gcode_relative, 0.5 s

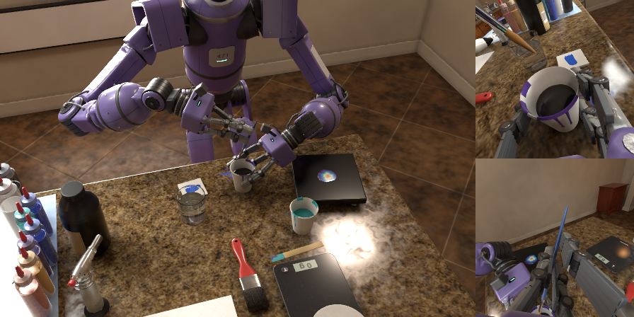R 528 -35 266, 47 83 -32, 78 -55 -29, 6. L 473 -34 52, 16 -87 -46, -99 -13 -11, 63. Camera 1457 -260 1042, -72 16 -67, 24 97 -3

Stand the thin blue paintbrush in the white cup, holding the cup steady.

T1 G91 G1 X-0.4 Y4.2 Z-2.5 A1.0 B-0.6 C0.5 S0.0
T2 G91 G1 X0.0 Y0.0 Z0.0 A0.0 B0.0 C0.0 S60.8
